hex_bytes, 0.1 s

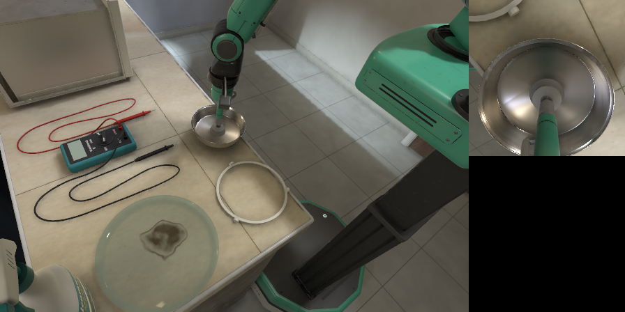R 20 560 528, -1 100 0, -99 -1 -12, 0. Camera 582, 10 78 62, 99 -12 0

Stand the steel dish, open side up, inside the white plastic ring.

7FD7FD77F800800800FFF
